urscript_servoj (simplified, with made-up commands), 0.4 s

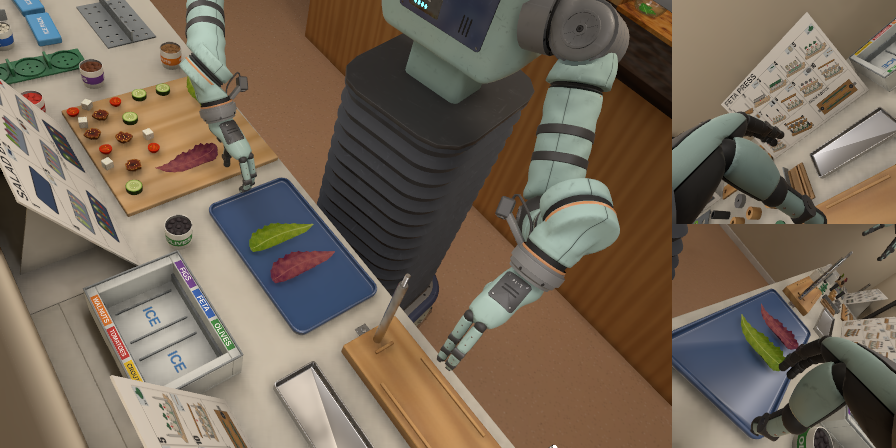R joints 46 50 -61 96 101 -57 -24, 433 -123 96, 1 0 -100, 16 99 0, 57, tips 12 5 105, 18 74 105, 3 74 105. L joints 34 27 24 102 73 -132 42, 506 402 286, 0 0 -100, -100 0 0, 81, tips 13 10 103, 18 -89 104, 3 -90 105. Torso joints 342. Base. Camera 963 445 908, -55 -34 -76, -68 71 17
right: servoj([0.8076, 0.8720, -1.0600, 1.6757, 1.7622, -0.9877, -0.4239])
right: rq_move(76)
right: set_thumb([0.012, 0.005, 0.105])
right: set_index([0.018, 0.074, 0.105])
right: set_middle([0.003, 0.074, 0.105])
left: servoj([0.5937, 0.4770, 0.4133, 1.7873, 1.2806, -2.3073, 0.7258])
left: rq_move(0)
left: set_thumb([0.013, 0.010, 0.103])
left: set_index([0.018, -0.089, 0.104])
left: set_middle([0.003, -0.090, 0.105])
set_torso([0.342])
set_base([0.000, 0.000, 0.0000])

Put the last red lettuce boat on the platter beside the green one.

right: servoj([0.6594, 1.0868, -0.9380, 1.6360, 2.0441, -1.0555, -0.7740])
right: set_thumb([0.012, 0.004, 0.105])
left: servoj([0.5942, 0.4771, 0.4125, 1.7859, 1.2785, -2.3059, 0.7246])
set_base([0.000, 0.000, -0.0001])
